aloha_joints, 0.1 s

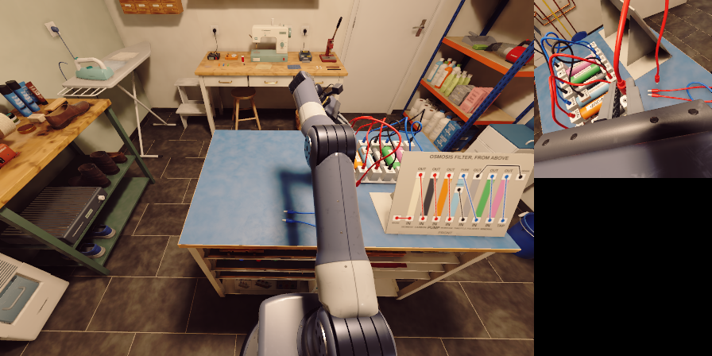R joints -4 65 22 -55 113 -79, 647 -123 271, -30 -78 -55, -94 35 1, 12. Torso joints 517. Base. Camera 22 155 692, 67 1 -74, 2 -100 0
[-0.075, 1.129, 0.380, -0.955, 1.969, -1.378, 0.11, 0.517, 0.000, 0.000, 0.000]

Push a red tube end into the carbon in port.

[-0.084, 1.220, 0.351, -0.934, 1.941, -1.320, 0.00, 0.517, 0.000, 0.000, 0.000]
